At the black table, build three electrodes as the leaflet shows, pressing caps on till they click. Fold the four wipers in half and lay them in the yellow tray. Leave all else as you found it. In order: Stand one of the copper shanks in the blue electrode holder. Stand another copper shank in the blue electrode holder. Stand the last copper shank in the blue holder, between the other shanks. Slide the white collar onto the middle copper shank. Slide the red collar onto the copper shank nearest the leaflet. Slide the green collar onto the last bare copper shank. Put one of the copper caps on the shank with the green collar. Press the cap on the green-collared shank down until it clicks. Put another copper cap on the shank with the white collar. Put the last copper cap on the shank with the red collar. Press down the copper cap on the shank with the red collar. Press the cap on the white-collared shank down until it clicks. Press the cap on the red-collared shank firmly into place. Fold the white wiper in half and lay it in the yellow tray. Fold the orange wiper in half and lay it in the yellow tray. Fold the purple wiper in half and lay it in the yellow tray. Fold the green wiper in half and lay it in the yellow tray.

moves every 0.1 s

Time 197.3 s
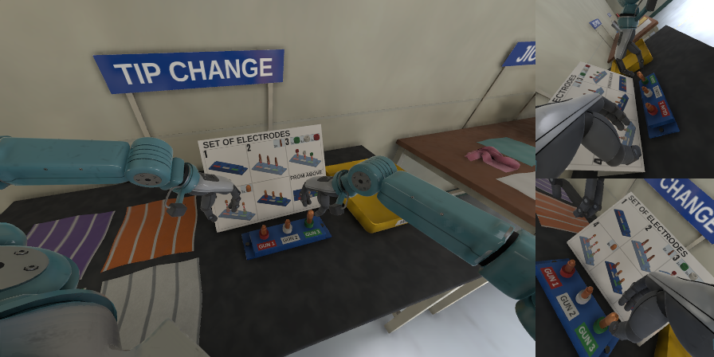C539 R535605349497600505445494584031t515524624i521569625m505570625e586557265 L473596336500600500424500435040t515480624i521426625m504426625e385536299 E531539

R501495500504503505500
R501497500505503505500
R501498500505503505500
R502498500504503505500
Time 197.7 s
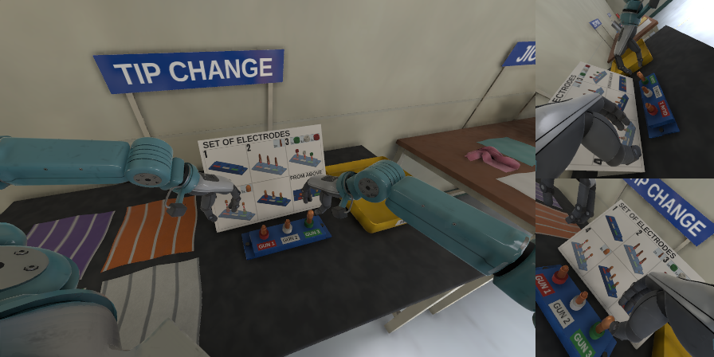C539 R535603349490599512450484585031t515524624i521569625m505570625e590559262 L473596336500600500424500435040t515480624i521426625m504426625e385536299 E531539

R502497500504503505500
R501497499505503505500
R501498499505502506500
R501498500504502505500
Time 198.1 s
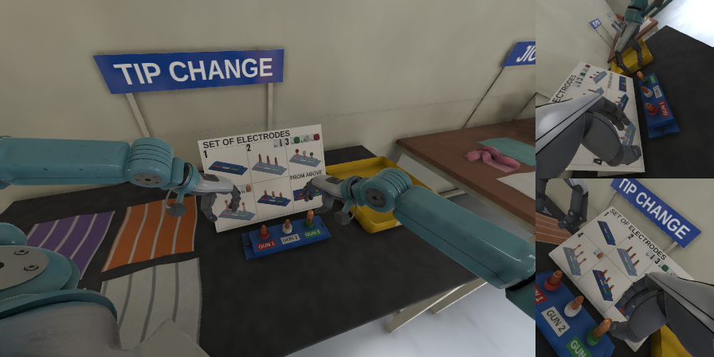C539 R535602349483597519455475586031t515524624i521569625m505570625e593562259 L473596336500600500424500435040t515480624i521426625m504426625e385536299 E531539

R501498500504502504500
R501498500503502503500
R501499500502502503500
R500499500502501502500
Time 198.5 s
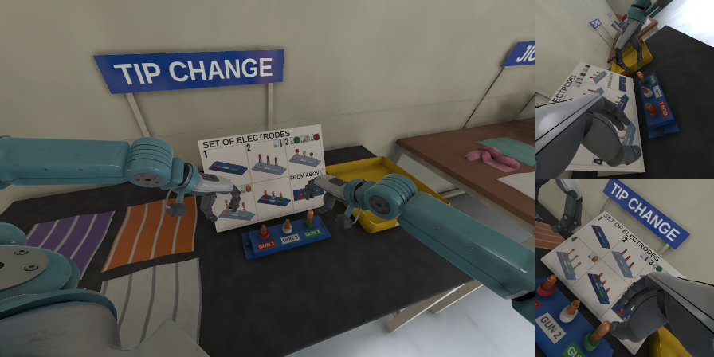C539 R535601350478595524459469586031t515524624i521569625m505570625e595564257 L473596336500600500424500435040t515480624i521426625m504426625e385536299 E531539

R500500500502501501500
hold
hold
hold
Rt504502501i500505501m499501500
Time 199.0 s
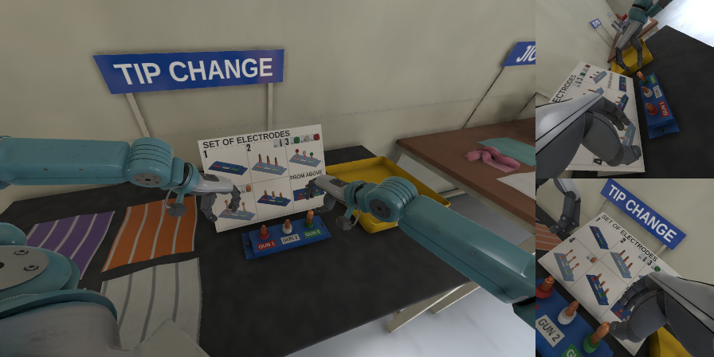C539 R535601350478594526460467586031t515524624i521569625m505570625e595565256 L473596336500600500424500435040t515480624i521426625m504426625e385536299 E531539

Rt528515498i501524500m499514504
Rt548535485i503547492m499542502
Rt547553468i505560478m500560492
Rt522561456i504547475m501566475
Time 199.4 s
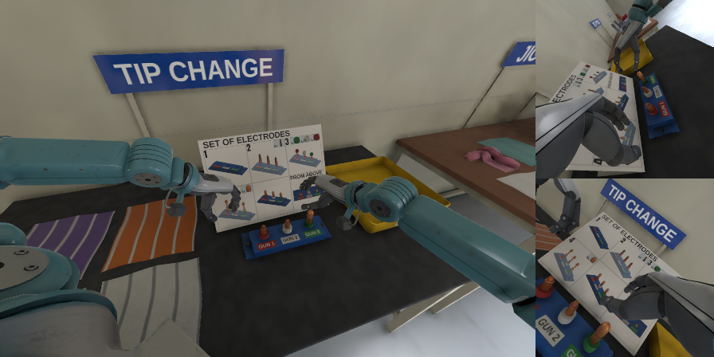C539 R535601350478594526460467586041t552544619i523603623m503596630e595565256 L473596336500600500424500435040t515480624i521426625m504426625e385536299 E531539

Rt495551460i503527480
Rt485531477i501511490
Rt492510492i499500500m500504496
Rt496495505i493477518m499480513
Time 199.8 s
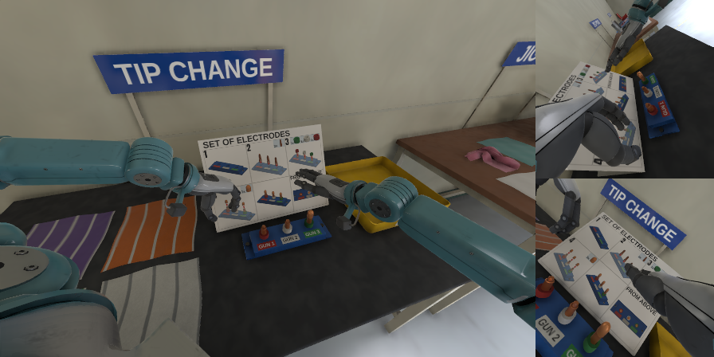C539 R535601350478594526460467586028t559603574i526641600m504651605e595565256 L473596336500600500424500435040t515480624i521426625m504426625e385536299 E531539

Rt494479512i490445529m499428518
Rt484465512i493419521m501400484
Rt472456503i497428507m503418457
Rt472461495i500458497m502462454
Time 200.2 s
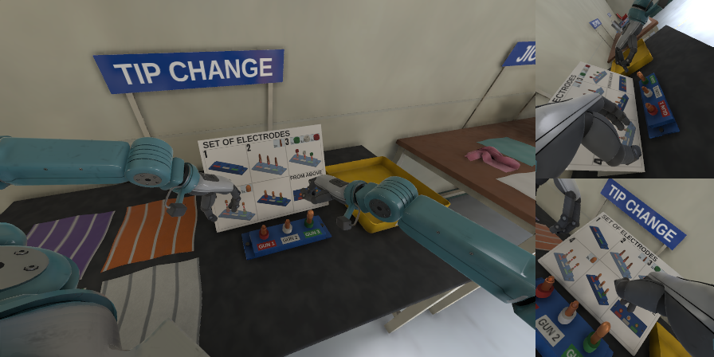C539 R535601350478594526460467586000t543571587i516564628m505551599e595565256 L473596336500600500424500435040t515480624i521426625m504426625e385536299 E531539

hold
Rt489487496i501495498m500499492
Rt493496498i500499500
R501503499t497499498
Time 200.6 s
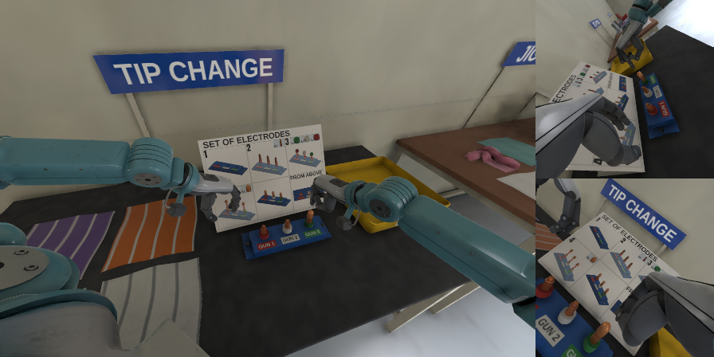C539 R535601350478594526460467586000t523544582i517547624m506544575e595565256 L473596336500600500424500435040t515480624i521426625m504426625e385536299 E531539

R501507498t499500498
R500511498t499500498i500501500e501502498
R500512498i500499500
R501510498i500501500
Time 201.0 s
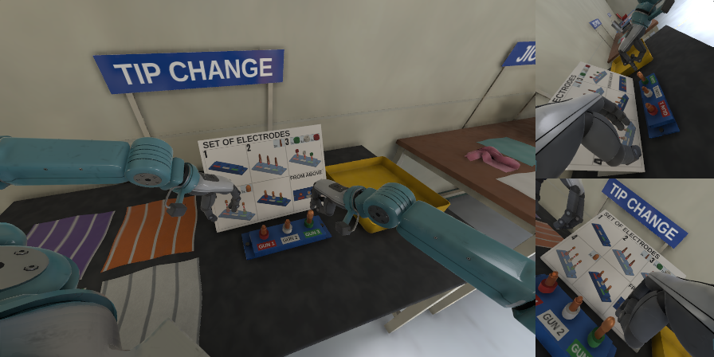C539 R535605349478594526460467586000t522544580i517547624m506544575e596566255 L473596336500600500424500435040t515480624i521426625m504426625e385536299 E531539

R500505499i500501500
hold
Ri500499500
Ri500498500
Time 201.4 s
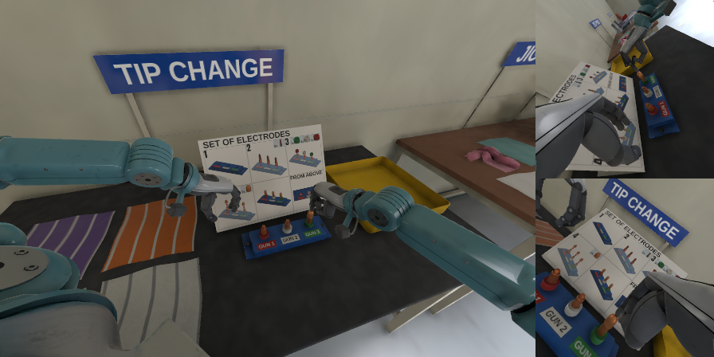C539 R535606349478594526460467586000t521544580i517547624m506544575e596567255 L473596336500600500424500435040t515480624i521426625m504426625e385536299 E531539

R500500500i500499500
Ri500501500
hold
hold
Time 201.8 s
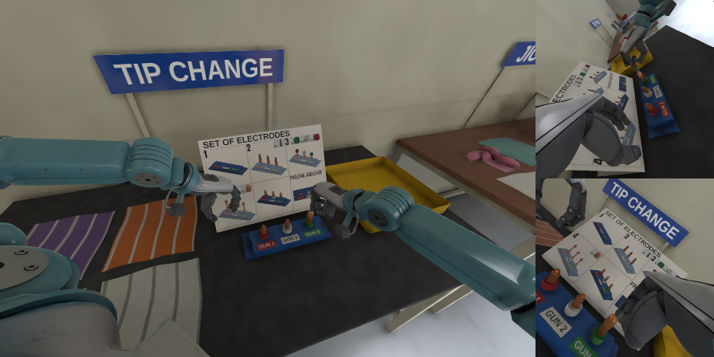C539 R535606349478594526460467586000t521544580i518546624m506544575e596567255 L473596336500600500424500435040t515480624i521426625m504426625e385536299 E531539

R500501501i500502501
R499501502i500502501
R499502502
R500502501
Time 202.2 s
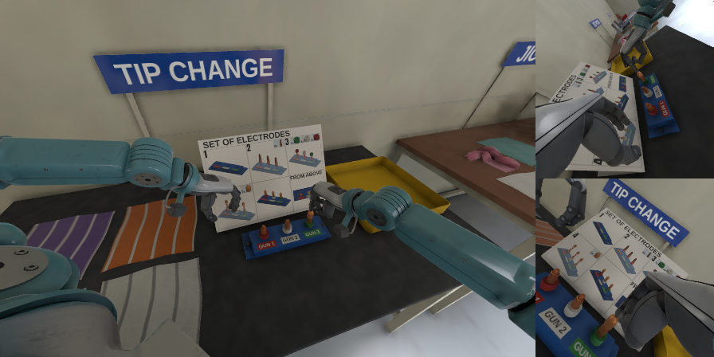C539 R535607349478594526460467585000t521544580i518547624m506544575e595567256 L473596336500600500424500435040t515480624i521426625m504426625e385536299 E531539

R501503500
R500503500
R500503500
R500504500
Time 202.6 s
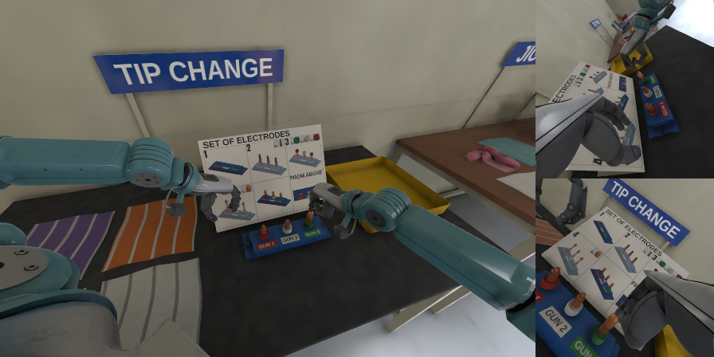C539 R535608349478594526460467585000t521544580i518547624m506544575e595568256 L473596336500600500424500435040t515480624i521426625m504426625e385536299 E531539

R500505500i499501500
R500505501
R500506501
R500507500499500500500
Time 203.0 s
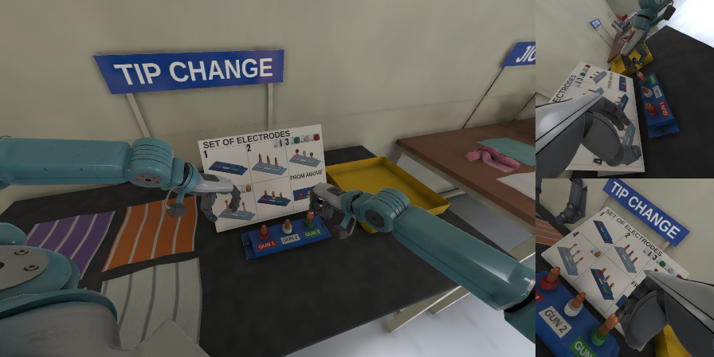C539 R535608350478594526460466585000t521544580i518546624m506544575e594568256 L473596336500600500424500435040t515480624i521426625m504426625e385536300 E531539

hold
hold
Ri499503501
hold
